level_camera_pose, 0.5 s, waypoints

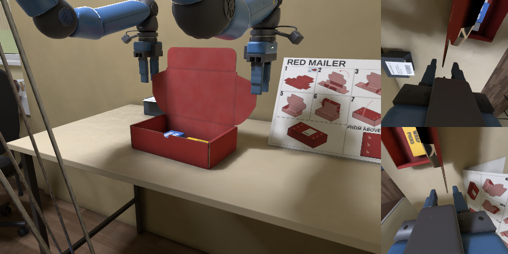R 189 129 749, 1 100 0, 56 0 83, 40. L -143 130 973, 0 100 0, -56 0 -83, 40. Base. Camera 325, 0 30 95, 100 0 0
R547532437501600500556500583040 L464532493500600500444500417040 B500500500

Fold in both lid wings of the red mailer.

R542532441 L470532490500600500444500417040
